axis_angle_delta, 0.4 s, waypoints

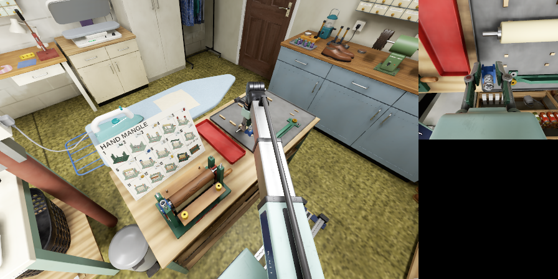R 576 600 113, 0 0 -100, 100 2 0, 30. Base. Head 50 50. Camera 4 229 778, 41 49 -77, 77 -64 0

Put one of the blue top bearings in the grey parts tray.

position: 1.6 0.4 -5.4; rotation: 0.24 -0.97 -0.10 0.2; gripper: 1.0
